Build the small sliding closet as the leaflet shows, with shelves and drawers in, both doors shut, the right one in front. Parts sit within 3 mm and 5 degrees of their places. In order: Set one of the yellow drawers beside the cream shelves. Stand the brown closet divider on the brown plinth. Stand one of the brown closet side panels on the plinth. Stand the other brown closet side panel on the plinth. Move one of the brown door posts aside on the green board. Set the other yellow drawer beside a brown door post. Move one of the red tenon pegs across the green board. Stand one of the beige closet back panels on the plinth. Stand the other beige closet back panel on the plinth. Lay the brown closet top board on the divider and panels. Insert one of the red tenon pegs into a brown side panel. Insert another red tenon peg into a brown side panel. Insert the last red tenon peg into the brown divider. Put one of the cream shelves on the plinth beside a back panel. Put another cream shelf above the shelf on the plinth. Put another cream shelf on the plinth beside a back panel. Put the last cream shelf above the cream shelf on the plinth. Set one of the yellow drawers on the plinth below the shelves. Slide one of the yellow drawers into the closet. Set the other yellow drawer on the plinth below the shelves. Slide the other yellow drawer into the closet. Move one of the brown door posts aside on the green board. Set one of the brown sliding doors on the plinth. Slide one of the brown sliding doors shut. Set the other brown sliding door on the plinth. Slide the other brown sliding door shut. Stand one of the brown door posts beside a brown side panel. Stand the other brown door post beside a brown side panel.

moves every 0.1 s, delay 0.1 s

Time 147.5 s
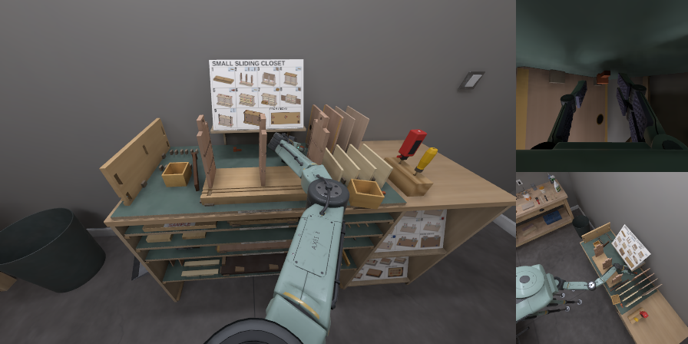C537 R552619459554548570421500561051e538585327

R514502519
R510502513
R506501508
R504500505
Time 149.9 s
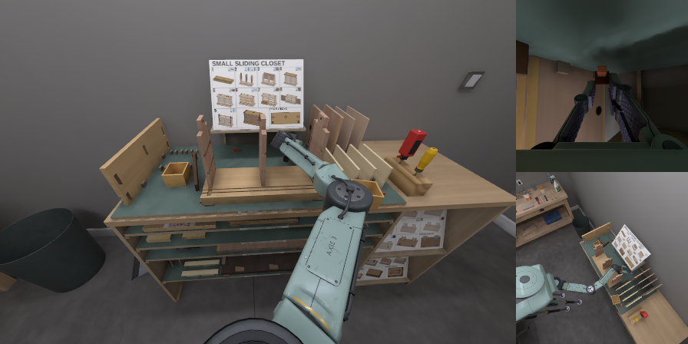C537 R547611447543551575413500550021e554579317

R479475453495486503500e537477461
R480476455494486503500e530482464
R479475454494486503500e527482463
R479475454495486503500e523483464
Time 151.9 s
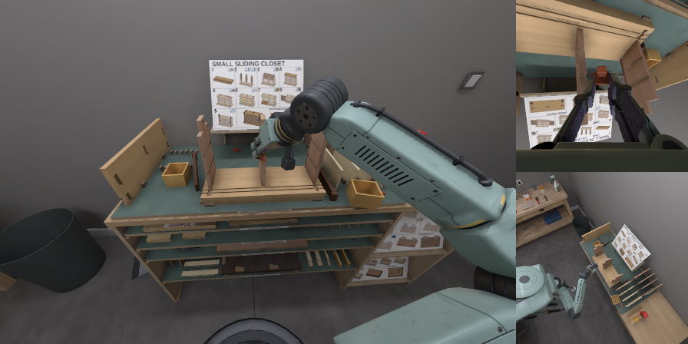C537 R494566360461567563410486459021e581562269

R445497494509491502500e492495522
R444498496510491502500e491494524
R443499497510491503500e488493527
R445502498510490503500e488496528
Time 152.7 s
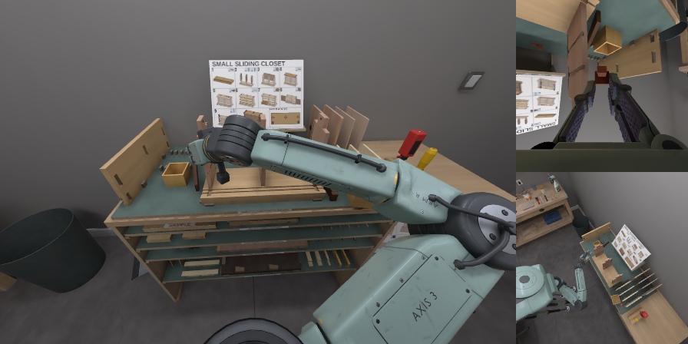C537 R448569359439545565426498432021e570560293

R448520508513486502500
R451523508511487501500
R453526508509487500500e475525536
R454530507506486499500e474521532
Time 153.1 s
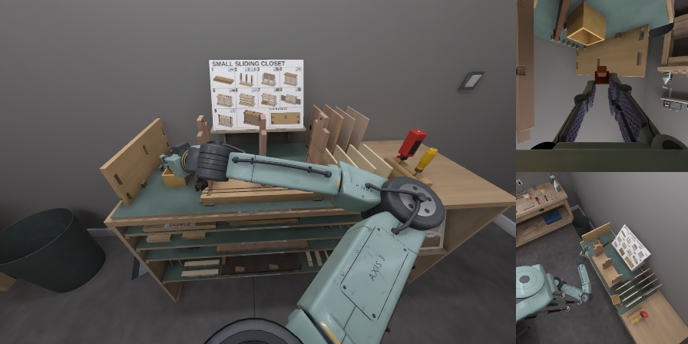C537 R426578362426534558441508420021e560569309

R457533507503486499500e474515527
R460537506499486498500e473509524
R462541505496486497500e472499521
R464543505494486496500e469487519
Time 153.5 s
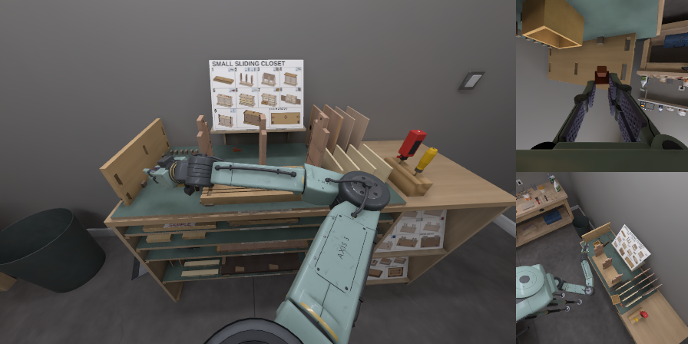C537 R408594364417537541459509409021e548572320

R466544505492486495500e465474517
R468542505492487495500e460480518
R471538506494489496500e468513519
R480530504496493497500e480528515
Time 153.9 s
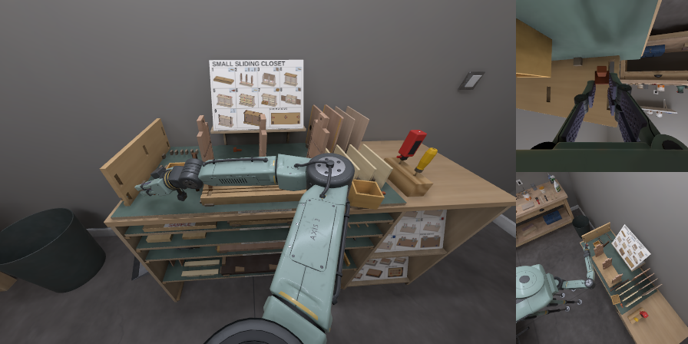C537 R395611366413545521477502403021e534569328

R491520502e490521508
R499508501e497506502
R501503500500500500500e500500500
Re499499500
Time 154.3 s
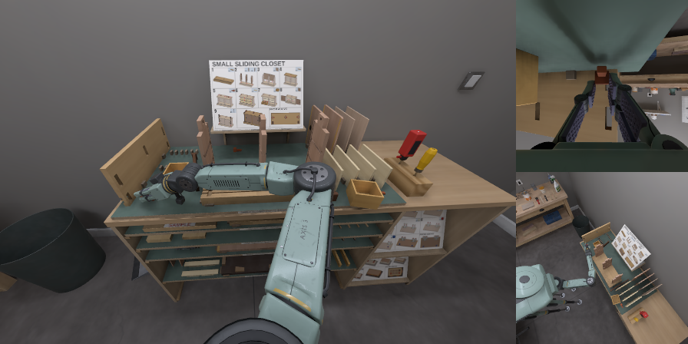C537 R392616366413546518480500402021e531574330

hold
hold
hold
R501500500
R502501500499499499500
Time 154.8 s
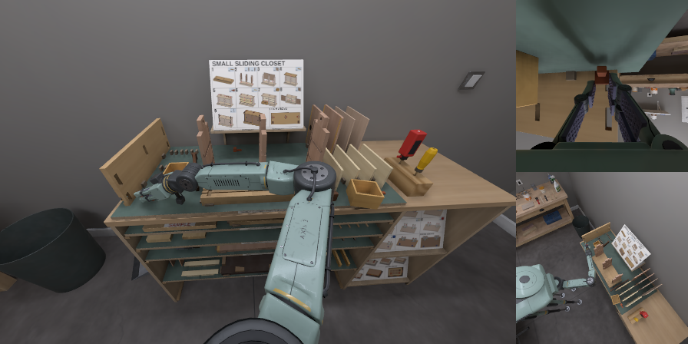C537 R392616366413546518480500402021e531574330

R502502499499499498500
R503504498499499498500
R502505498
R501505499
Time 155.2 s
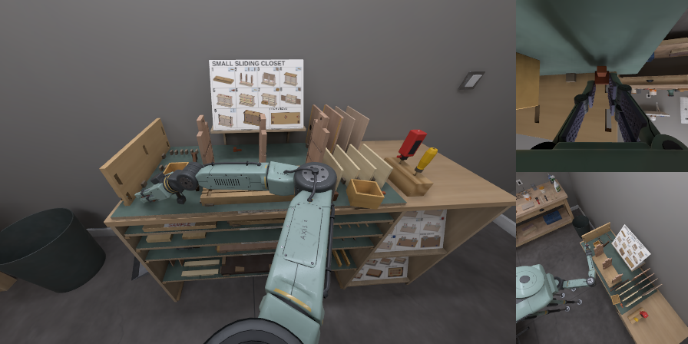C537 R393618365414549516481499402021e532575330

R500505500
R500506500
R500506500
R500505500
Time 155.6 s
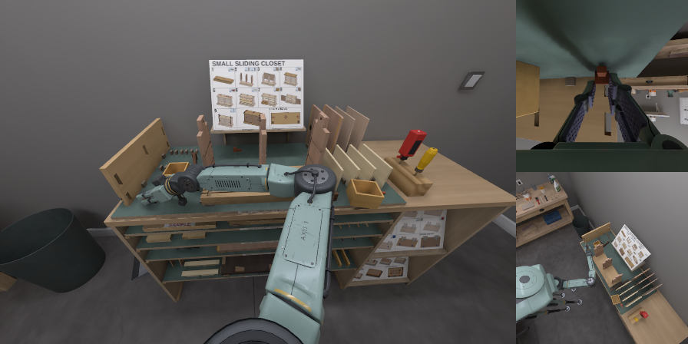C537 R393620365414549516481499402021e532577330

R500504500
R500500500
hold
hold
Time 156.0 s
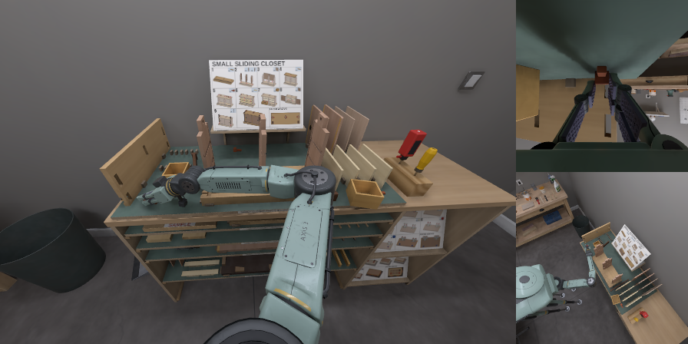C537 R393620365414548516481499402021e532577330

hold
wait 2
R500500500500500500525
hold
hold
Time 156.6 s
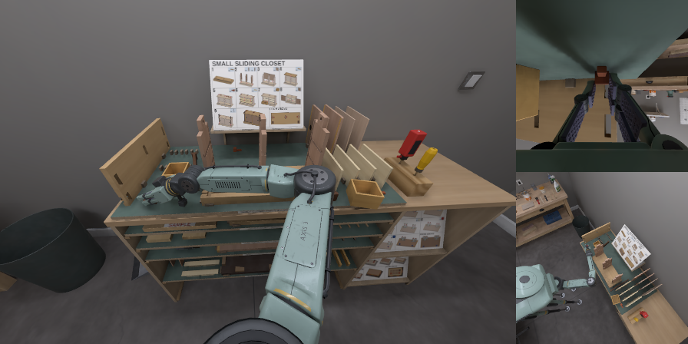C537 R393620365414549516481499402023e532577330

hold
hold
hold
hold
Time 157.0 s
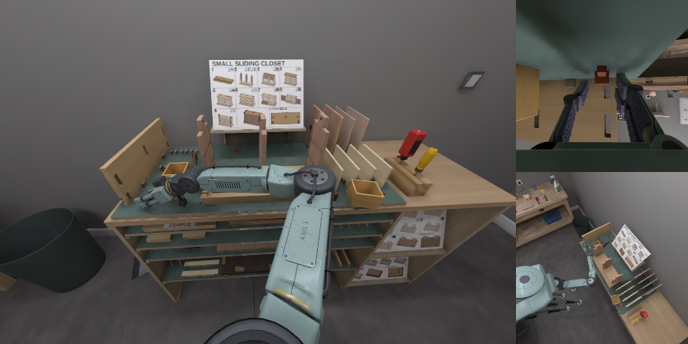C537 R393620365414549516481499402046e532577330

hold
R505497499
R511494498
R521487496
R529481494501500499484e527491485
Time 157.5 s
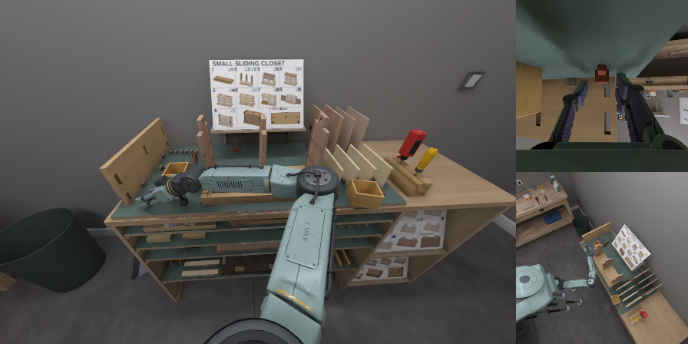C537 R396618365414549516481499402046e536577328

R532473494503499498500
R529466494506497498500
R523460495510495497500e521491485
R520453497513493496500e515486487
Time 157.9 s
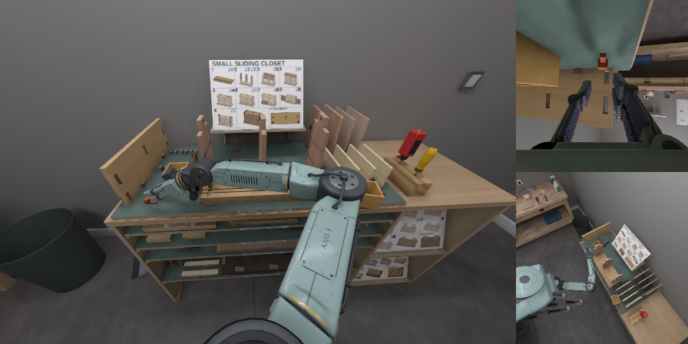C537 R410603362415550518485509402030e548572320

R517449497515492495500e509486490
R516447497516491495500e508488491
R515447497517491495500e506487492
R516446498517491495500e504486493
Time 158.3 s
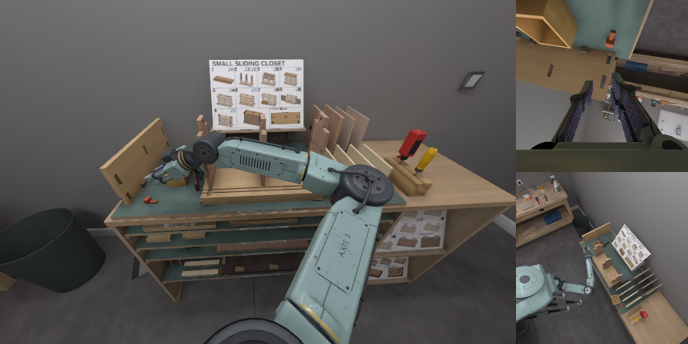C537 R417585361416552519496529404030e551566316

R516447497516491495500e502487494
R516446498516491495500e500486495
R515447497517492495500e499487496
R515447497517492495500e498485496
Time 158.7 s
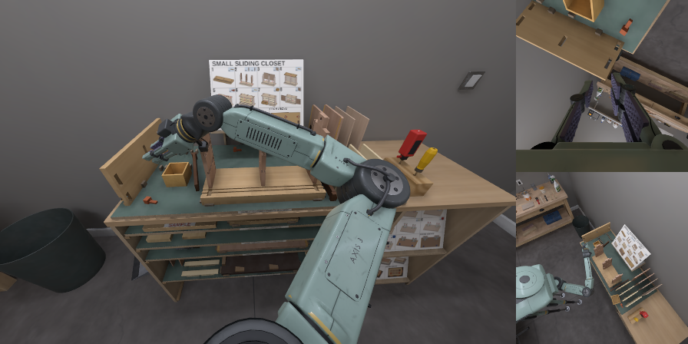C537 R424562360418553521510550414030e552560313

R515449498516492495500e496484497
R514453498514492496500e495484497
R510465499511494497500
R506478499507496498500
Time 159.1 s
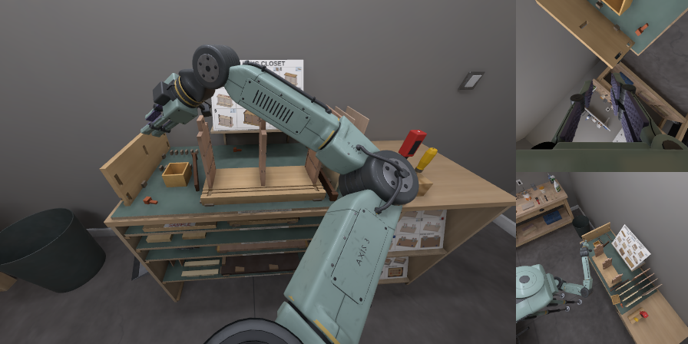C537 R430540359419554524524568431030e551554312

R502489500
hold
hold
hold
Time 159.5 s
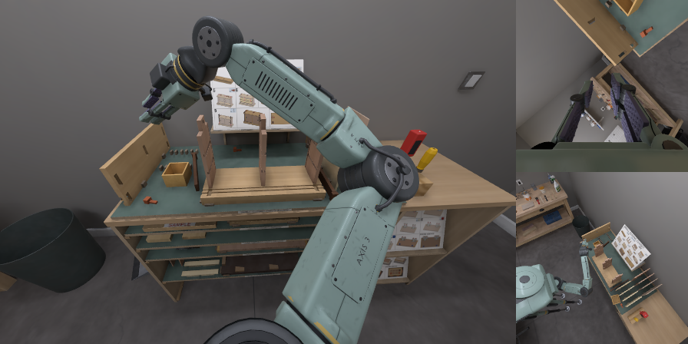C537 R431538359419554524526569433030e550553312

B501499500
B503495500
B507489500
B511483500
B515478500
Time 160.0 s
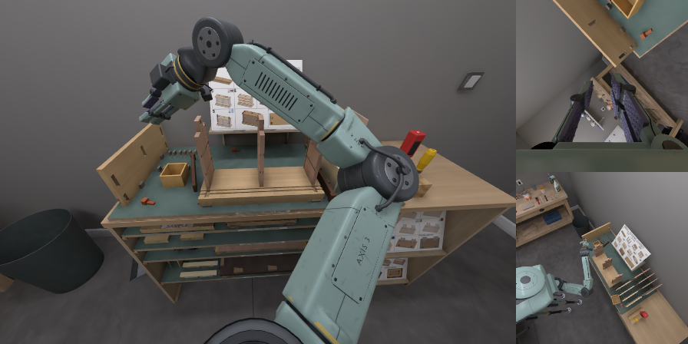C537 R431538359419554524526569433030e549553312

B518473500
B521469500
B523466501
B525463501
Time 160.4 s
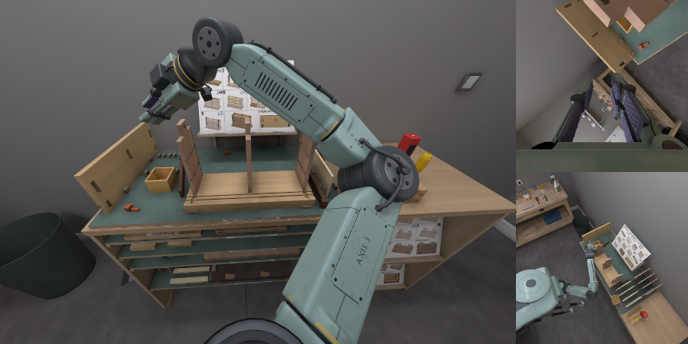C537 R431538359419553524526569433030e550553312

B527459501
B528458500
B529457500
B529457500
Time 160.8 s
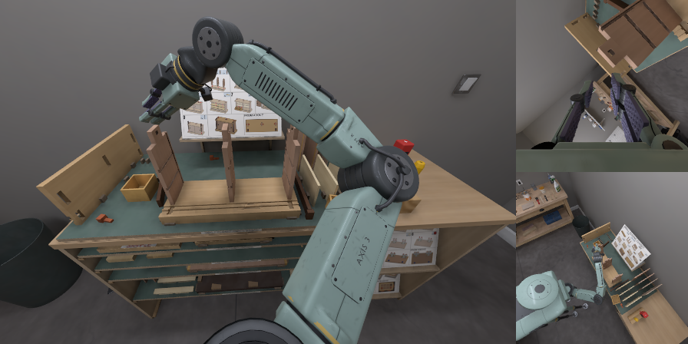C537 R431538359419553524526569433030e550553312

B529457500
R501500500 B528458500
B526460501
B525463501
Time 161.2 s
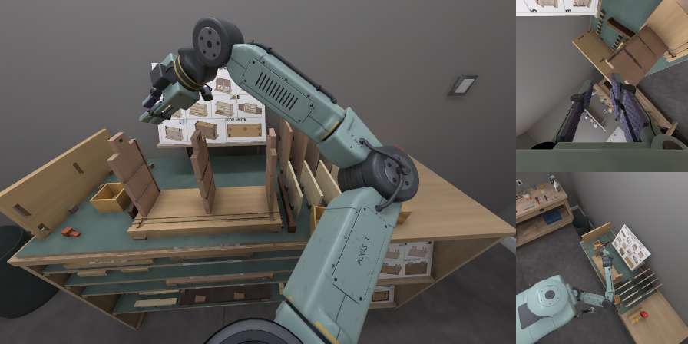C537 R431538359419553524526569433030e550553312

B523466500
B520470500
B516476500
B513481500
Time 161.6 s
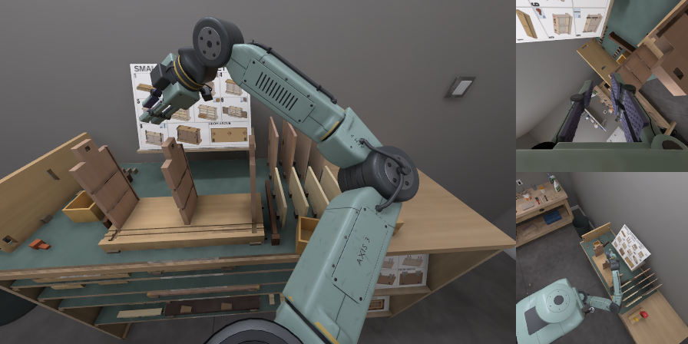C537 R431538359419553524526569433030e549553312

B510485500
B506491500
hold
hold
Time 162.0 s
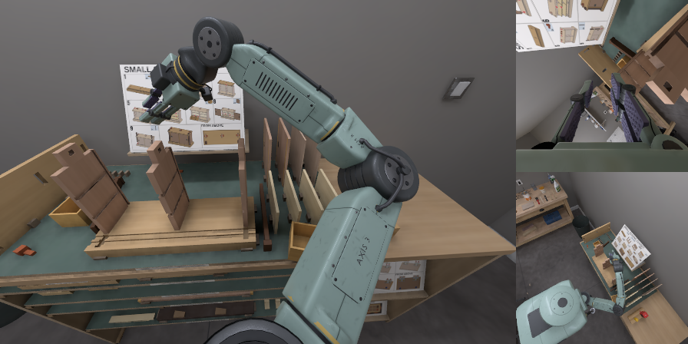C537 R431538359419553524526569433030e550553312

hold
hold
R501500501
R506501502502500498500
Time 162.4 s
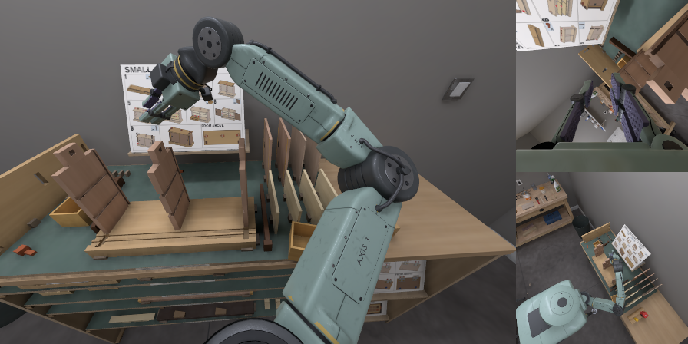C537 R431538359419554524526569433030e550553312

R513501505504499496500
R525502509508498494500
R535504514511497491500e512503491
R541505516512497489500e514501488
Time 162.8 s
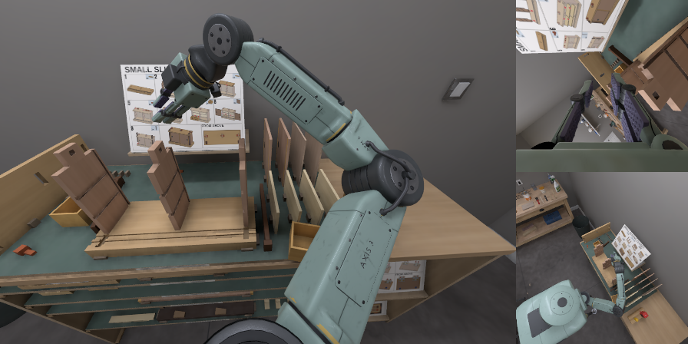C537 R440539362423558528534573441030e554555310

R545504517513497488500e514502487
R545505517514497487500e513503488
R545505518514497487500e513504488
R545503518514497487500e513504488
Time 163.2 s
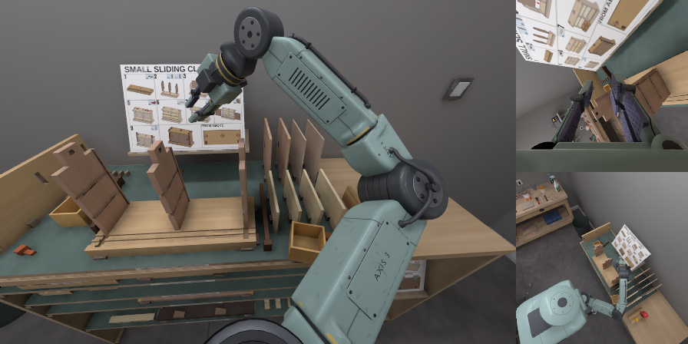C537 R459541370432564537549576458030e559556305

R546501518514497487500e512503488
R545498520514497488500e510501489
R544496522514497488500e508500490
R544494523514497487500e506499492
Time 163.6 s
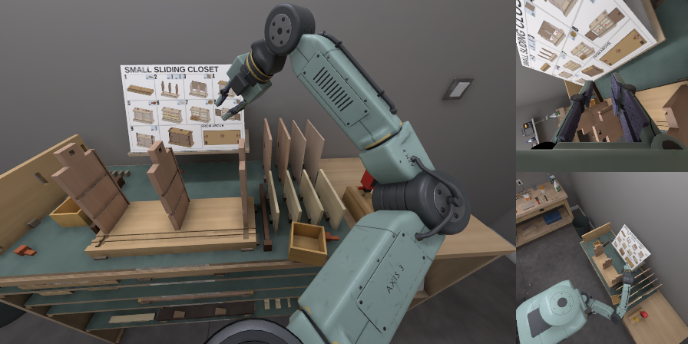C537 R479540378442566547564573477030e564557300

R545493524513497487500e505499493
R543495524512498487500e504499494
R542501524512498486500e504500494
R538508522510498485500e504501495
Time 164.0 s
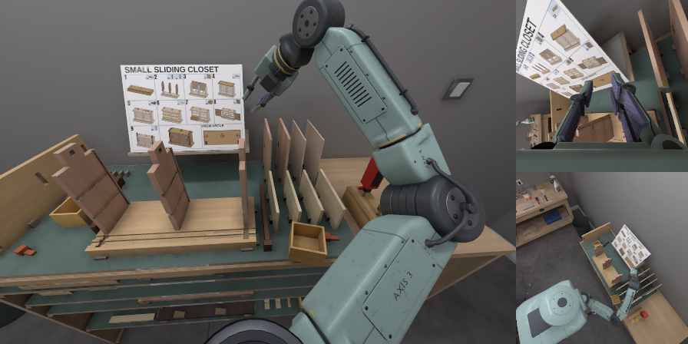C537 R499539389454567558580560494030e566557298

R537515522509498484500e505503495
R535521521507499483500e505504495
R535525521506500482500e505505495
R534526521506499482500e505506495
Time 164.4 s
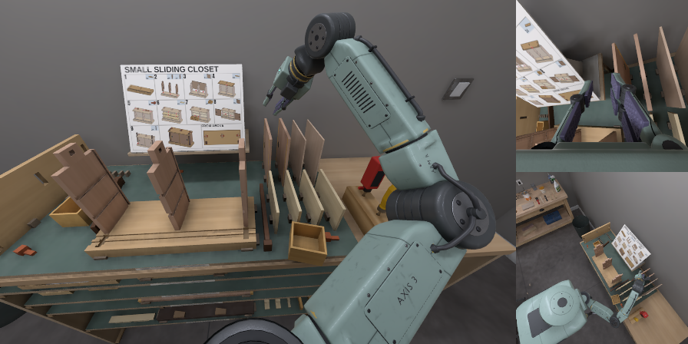C537 R514548399470570565592538501030e568559296

R534526521506499482500e506507494
R535527521506499482500e506508495
R533526520506499483500e506508495
R533526520506499483500e506508494
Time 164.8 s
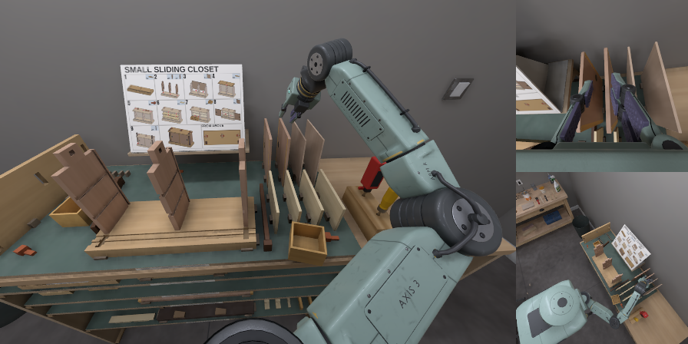C537 R529560407486570570599514506030e570562294

R530524518506500484500e505508496
R523517513505500488500
R513510508503500493500
R506505504501500496500
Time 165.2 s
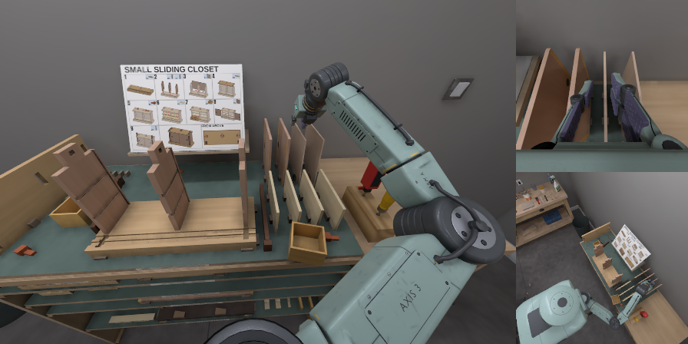C537 R537566412497567574600498506030e572565293

hold
hold
hold
hold
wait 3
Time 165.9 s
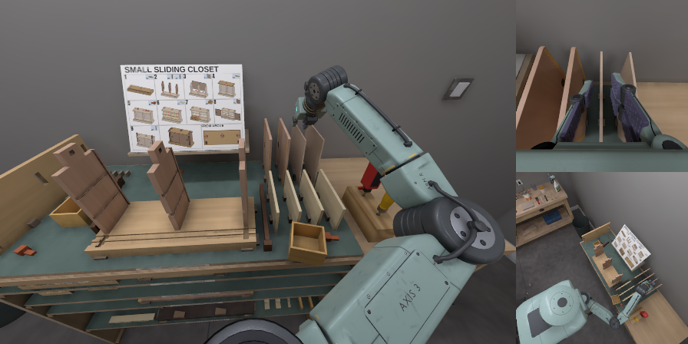C537 R537566413497567574600497506030e572565293

R500505505
R499511512
R498518520
R498522525
R499520522
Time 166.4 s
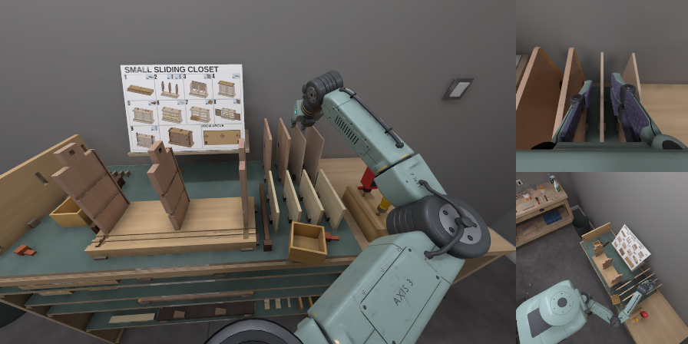C537 R537573420497567574600497506030e569569298

R499515516
R500509510501500500500
R500505506e499499501
R500503503e500498499
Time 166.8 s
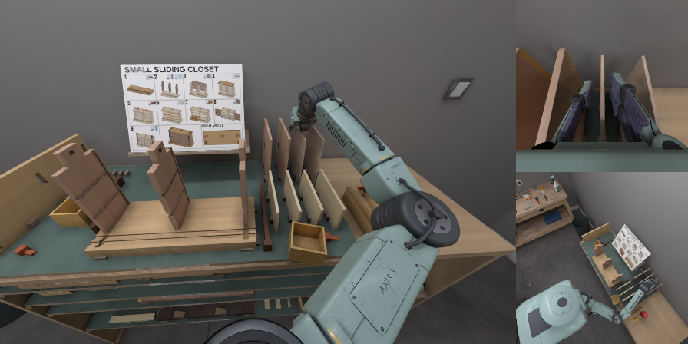C537 R536577425497567574600497507030e567571301

R500501501e500500500
hold
R500500500500500500470
R500500500
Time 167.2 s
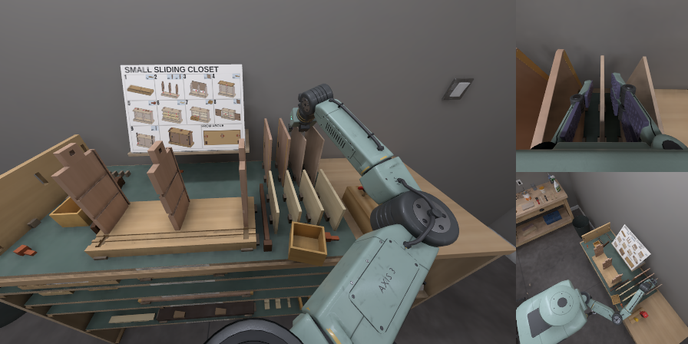C537 R536578426497567575600497506030e567571301

hold
hold
hold
hold
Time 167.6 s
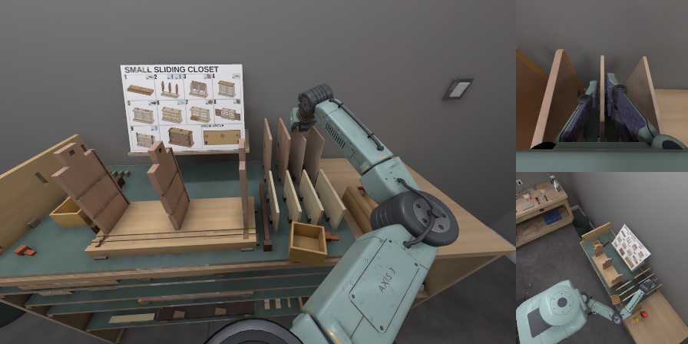C537 R536578426497567574600497506005e567571301

hold
hold
hold
hold
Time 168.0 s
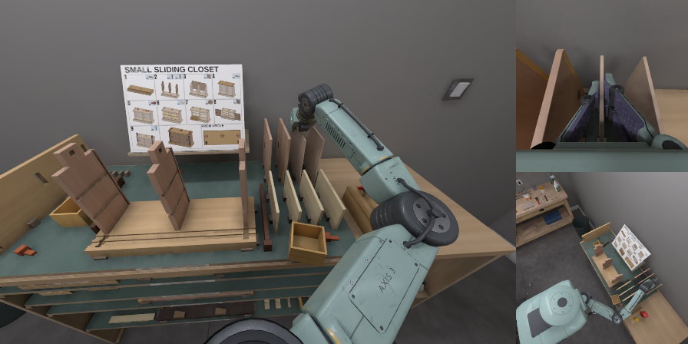C537 R536578426497567574600497506005e567571301

R500494500
R500486499
R500476496503501500500
R500468491506502500500
R501464483511504500500e511491482
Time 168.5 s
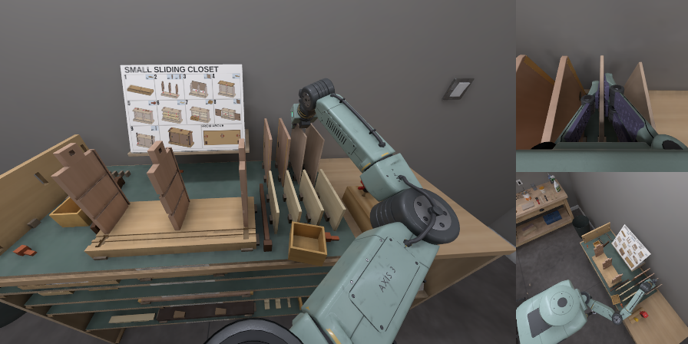C537 R536571425498564577600497505005e568568300

R501464477514506500500e516495474
R501463474517507501500e518498470
R501463475517506501500e515498473
R501464475516506500500
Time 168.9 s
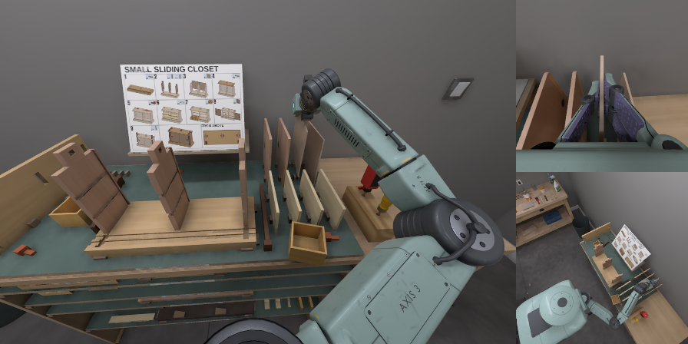C537 R537555415505547588600498496005e574566289

R502463474517506500500
R501462474517507500500
R502464475517507500500
R501464475517507500500
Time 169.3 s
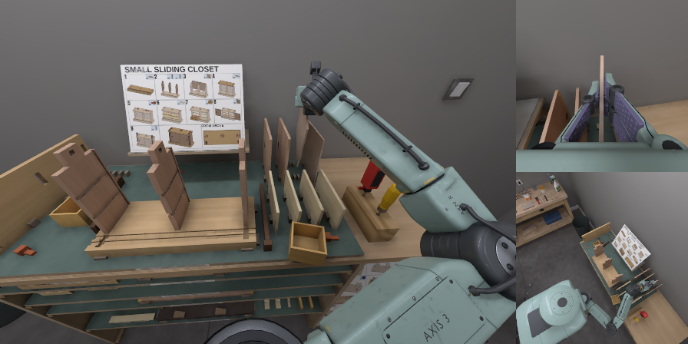C537 R537538403515521597599500485005e578567280

R501463474518506500500
R502463474517506500500
R501463474517507500500
R501464474517507500500
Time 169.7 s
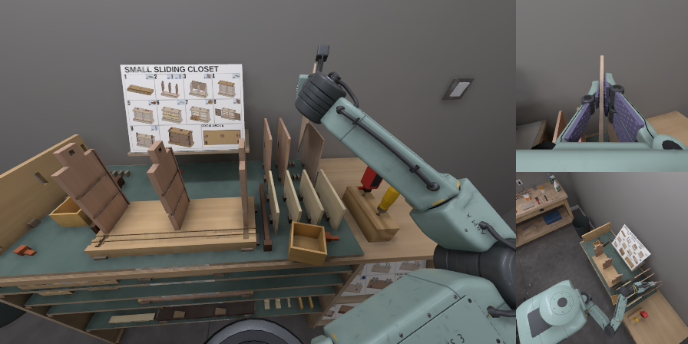C537 R538524393522499598597505478005e580568277

R501464474517507500500
R502466475516506500500
R501468477516506500500
R501476483512504500500
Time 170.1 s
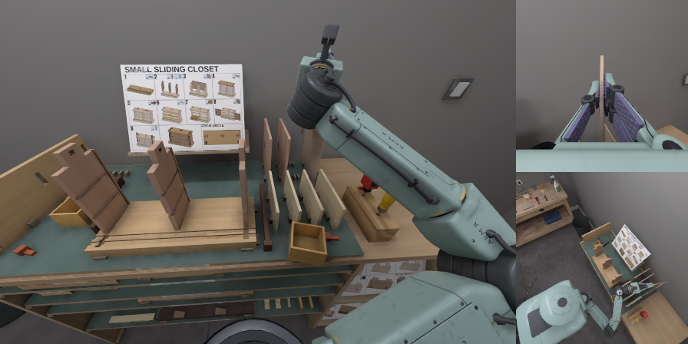C537 R539510382531477592595511471005e580569276

R500485490507503500500
R500492495504501500500
hold
hold
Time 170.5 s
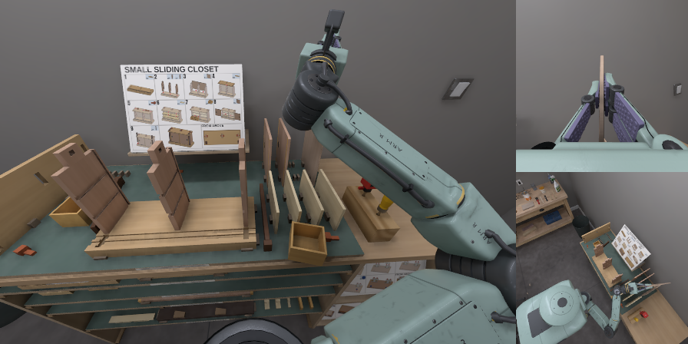C537 R539504378534468588594514469005e580569277

hold
B499503500
B498508500
B497514500
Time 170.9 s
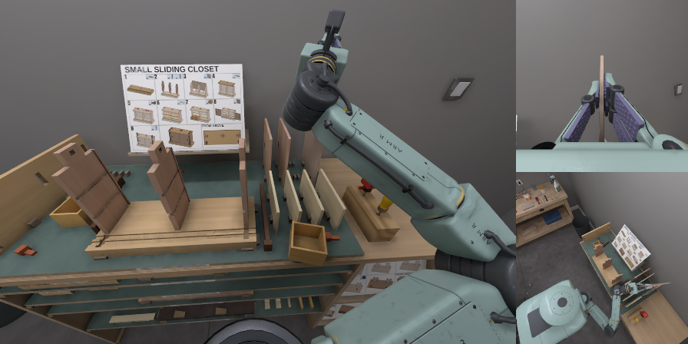C537 R539504378534468588594514469005e580569277

B495519500
B494524501
B493528501
B492532501
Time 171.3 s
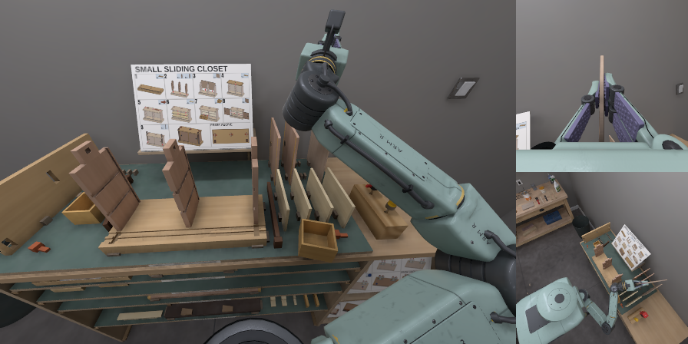C537 R539504378534468588594514469005e582569277

B491536500
B491538500
B490540500
B489543501
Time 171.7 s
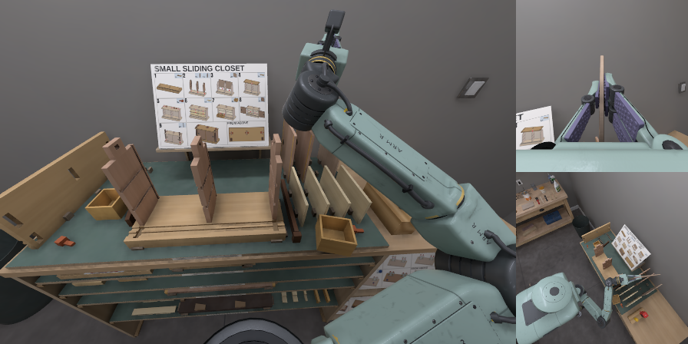C537 R539504378534468588594514469005e580569277

B489543501
B490543501
B490543500
B490543501
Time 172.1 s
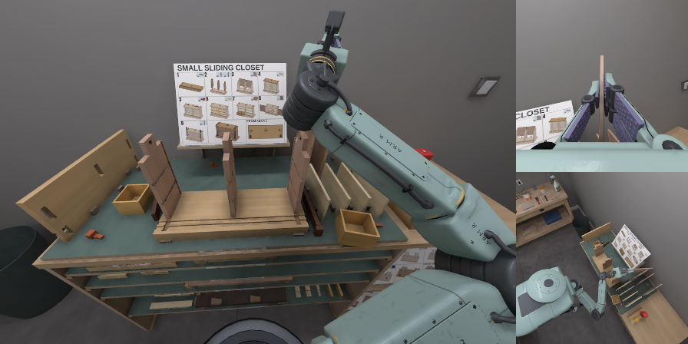C537 R539504378534468588594514469005e582569277

B490541501
B491537501
B491534500
B492530500
